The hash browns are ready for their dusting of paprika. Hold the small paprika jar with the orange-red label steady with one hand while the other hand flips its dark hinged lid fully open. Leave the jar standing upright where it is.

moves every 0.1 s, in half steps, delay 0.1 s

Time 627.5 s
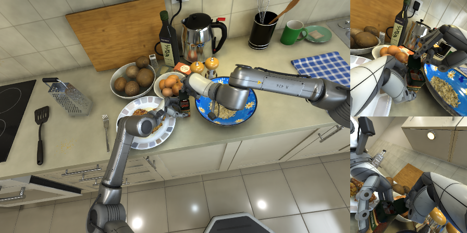C560 R487646367453578541438438548000t522548587i519551634m507547580r489543572e613620317 L486664355580559511517495402038t514477634i525424636m507422636r489426631e418662248

R502488498 Lt501491499m499505499r500500501
Lt501491499i499504499
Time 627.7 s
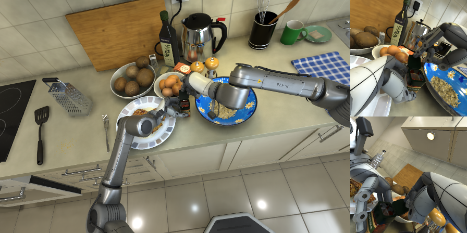C560 R487645367453578541438438548000t522548587i519551634m507547580r489543572e613619317 L486664355580559511517495402039t514478635i525425636m507422636r489425631e418662248

Lt501492499r500501500
Lt501493499i500503499m500504499
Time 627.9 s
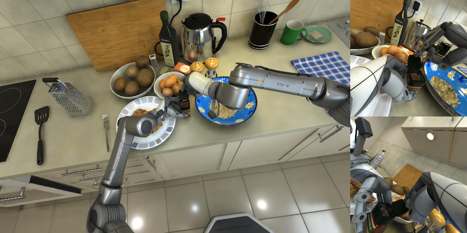C560 R487645367453578541438438548000t522548587i519551634m507547580r489543572e613619317 L486664355580559511517495402039t514478635i525425636m506422636r489425632e418662249

Lt501494499
hold
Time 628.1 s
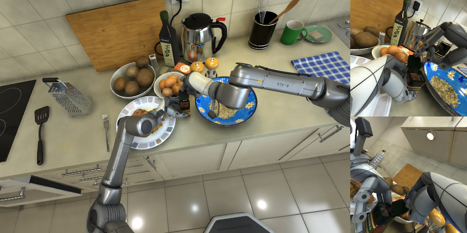C560 R487645367453578541438438548000t522548587i519551634m507547580r489543572e613619317 L486664355580559511517496402039t514478635i525425636m506422636r489426632e418662249

Lt501492499
Lt501489498i499505499m500505498r500501500
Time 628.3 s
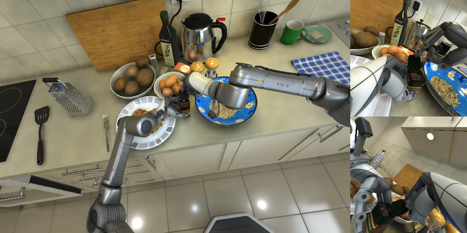C560 R487645367453578541438438548000t522548587i519551634m507547580r489543572e613619317 L486664355580559511517495402039t514479635i525425635m506422636r489426631e418662249

Lt501487498i499506499
Lt501487498m500506499r500502500
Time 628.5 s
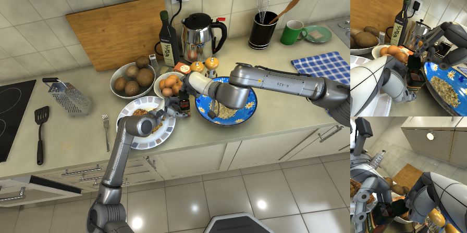C560 R487645367453578541438438548000t522548587i519551634m507547580r489543572e613619317 L486664355580559511517495402039t514478634i525425635m507423636r489426631e418662249

Lt501486498m500506499
Lt501487498
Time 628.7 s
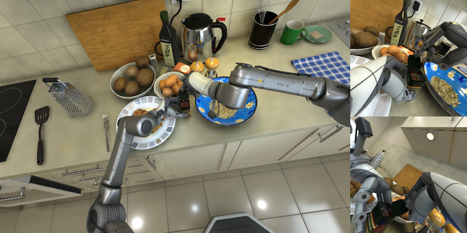C560 R487645367453578541438438548000t522548587i519551634m507547580r489543572e613619317 L486664355580559511517495402038t514478634i525425635m507423636r489426632e418662249

Lt501488498
Lt501490498i500505499m500505498
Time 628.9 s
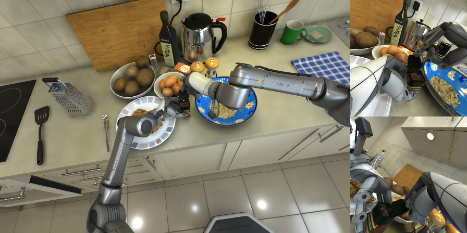C560 R487645367453578541438438548000t522548587i519551634m507547580r489543572e613619317 L486664355580559511517496402038t514478635i525425636m507423636r489426632e418662249

Lt501491499i500504500m500504499
Lt501492499i500503499
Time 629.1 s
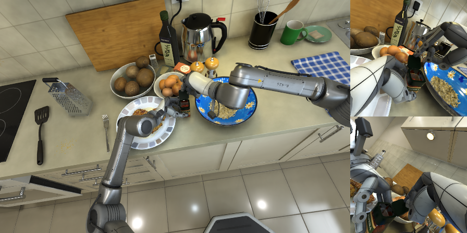C560 R487645367453578541438438548000t522548587i519551634m507547580r489543572e613619317 L486664355580559511517496402039t514478634i525425636m507423636r489426632e418662249

hold
Lt501492499
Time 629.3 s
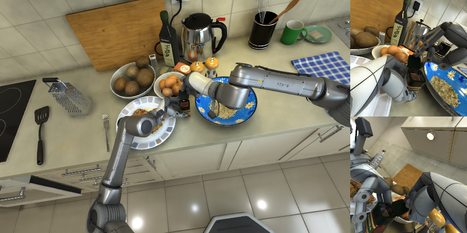C560 R487645367453578541438438548000t522548587i519551634m507547580r489543572e613619317 L486664355580559511517495402039t514479635i525425636m507423636r489426632e418662249

hold
Lt501489498i499505499
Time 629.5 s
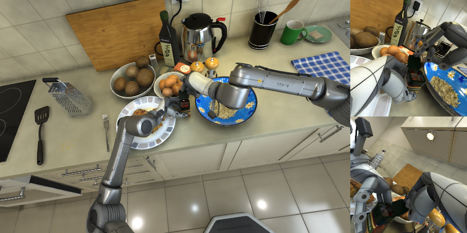C560 R487645367453578541438438548000t522548587i519551634m507547580r489543572e613619317 L486664355580559511517495402039t514479635i525425635m507423636r489426632e418662249

Lt501488498m500505499
Lt501488498r500502499
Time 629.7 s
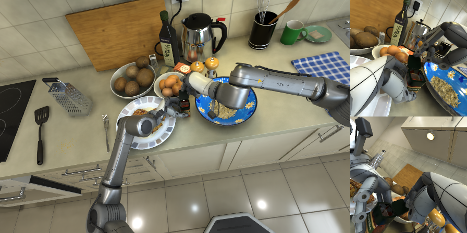C560 R487645367453578541438438548000t522548587i519551634m507547580r489543572e613619317 L486664355580559511517495402039t514478635i525425635m507423636r489426632e418662249

Lt501488498
Lt501488498
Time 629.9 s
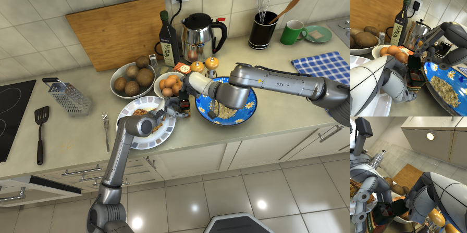C560 R487645367453578541438438548000t522548587i519551634m507547580r489543572e613619317 L486664355580559511517495402039t514478634i525425635m507423636r489426631e418662249

hold
hold
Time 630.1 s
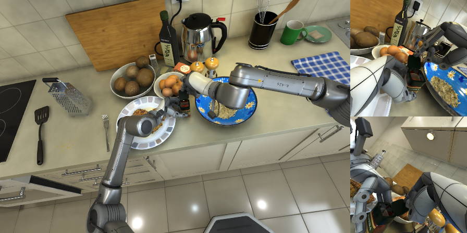C560 R487645367453578541438438548000t522548587i519551634m507547580r489543572e613619317 L486664355580559511517495402039t514478634i525425635m507423636r489426631e418662249

hold
hold
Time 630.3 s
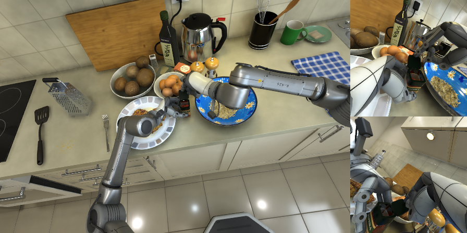C560 R487645367453578541438438548000t522548587i519551634m507547580r489543572e613619317 L486664355580559511517495402039t514478634i525425635m507423636r489426631e418662249

R505488495 Lt501490498i500504499r501500500
R507476493 Lt500496499i500498500m500499499r500495500
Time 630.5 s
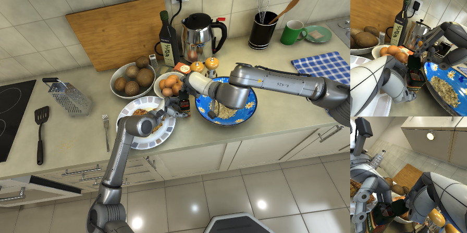C560 R487645367453578541438438548000t522548587i519551634m507547580r489543572e613619317 L486664355580559511517495402039t514478634i525425635m507423636r489426631e418662249

R514464488 Lt499504499i500491500m500492499r500489500
R521458485 Lt499508499i500488500m500489499r500491500
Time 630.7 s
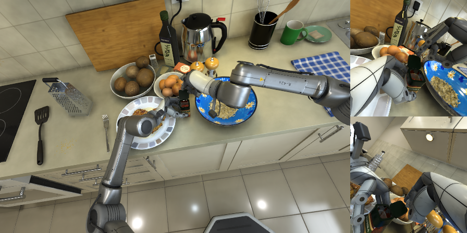C560 R488643367453578541439438548000t522548587i519551634m507547580r489543572e613617317 L486664355580559511517495402039t514478634i525424635m507422636r489425631e418662249

R529456486 Lt498509500i500489500m499491500r500490500
R533458487 L502496498t499506500i500495500
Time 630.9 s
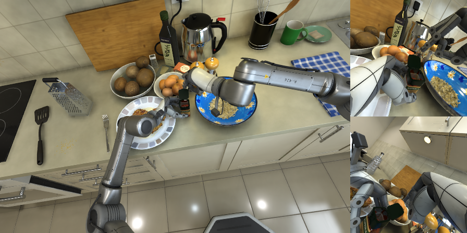C560 R490639366453578542439438548000t522548587i519551634m507547580r489543572e615615317 L486664355580559511517495402049t513481634i525417635m507416635r489417631e418662248

R536460490 L494492497t500502500
R536464488 L485484495m500499500
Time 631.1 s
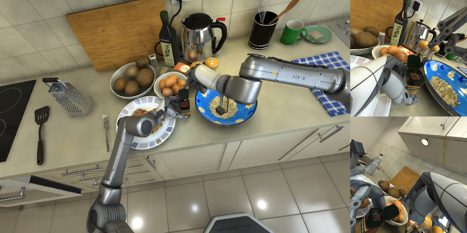C560 R494633364453578542439437548000t522548587i519551634m507547580r489543572e619612316 L486664355580559511517495402059t512487634i525412635m506412635r489412631e418662249

R538466488e531486495 L469470493
R540466488e534486493 L455456489
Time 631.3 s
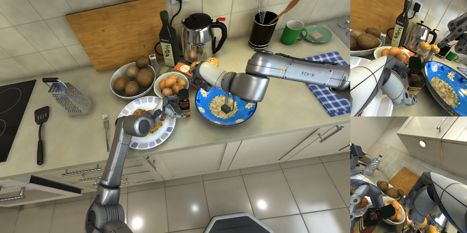C560 R498630363453578542439438548000t523548587i519551634m507547580r489543572e622609316 L483662355580559511517495402059t513487634i525412635m506411635r489411631e417661248

R542468489e536482492 L446440483
R542468489e536476490 L440430480
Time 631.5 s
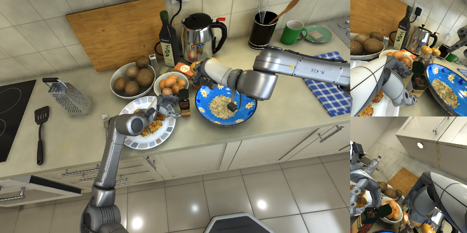C560 R502626362453578542439437548000t523548587i519551634m507547580r489543572e626608315 L478657354580559511517495402059t513487634i525412635m506411635r489411631e415659247

R538472490 L443424478
R532478491 L449426477
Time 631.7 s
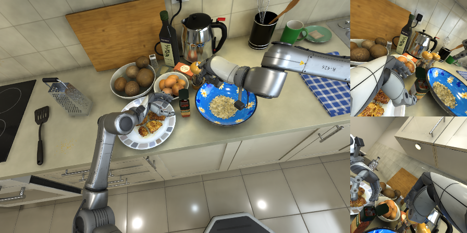C560 R506623361453578542439437548000t523548587i519551634m507547580r489543572e631605314 L471650352580559512517496402059t513487634i525412635m506411635r489411631e412655245

R525482494 L459432481
R519488495 L472446485
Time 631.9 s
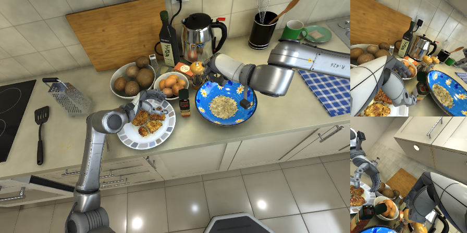C560 R509621361453578542439438548000t523548587i519551634m507547580r489543572e634603313 L466642349580559512517496402059t513487634i525412635m506411635r489411631e409650243

R512494498 L487468490
hold
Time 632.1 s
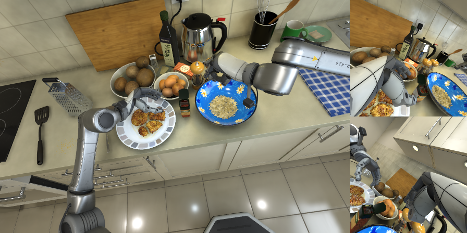C560 R511620360453578542439438548000t523548587i519551634m507547580r489543572e635602312 L463637348580559512517496402059t513487634i525412635m506411635r489411631e407647243

hold
hold
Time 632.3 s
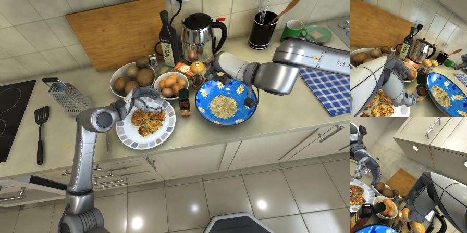C560 R511620361453578541438438548000t523548587i519551634m507547580r489543572e636602312 L463637348580559511517495402059t513487634i525412635m506411635r489411631e407646243

L502498498
hold
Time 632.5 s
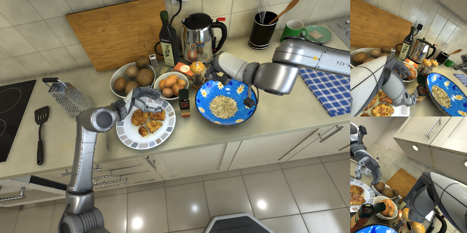C560 R511620361453578541438438548000t523548587i519551634m507547580r489543572e636602312 L463637348580559511517495402059t513487634i525412635m506411635r489411631e407646243

hold
hold
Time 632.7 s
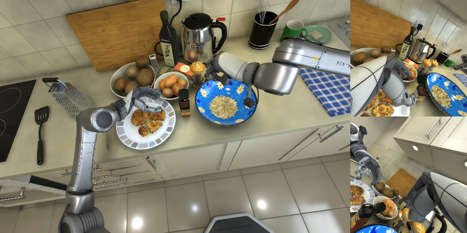C560 R511620360453578541438438548000t523548587i519551634m507547580r489543572e636602312 L463637348580559511517495402059t513487634i525412635m506411635r489411631e407646243

hold
hold
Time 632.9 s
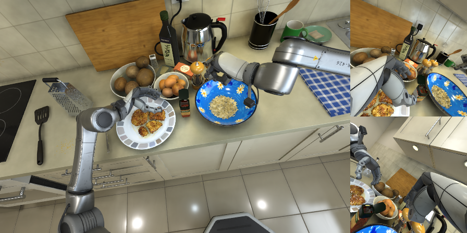C560 R511620360453578541438438548000t523548587i519551634m507547580r489543572e636602312 L463637348580559511517495402059t513487634i525412635m506411635r489411631e407646243

R503498496
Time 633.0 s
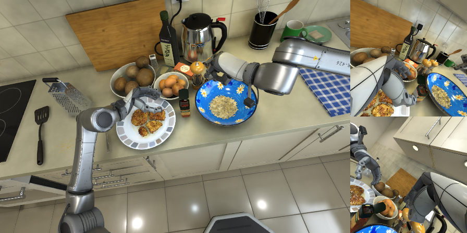C560 R511620360453578541438438548000t523548587i519551634m507547580r489543572e636602312 L463637348580559511517495402059t513487634i525412635m506411635r489411631e407646243

done
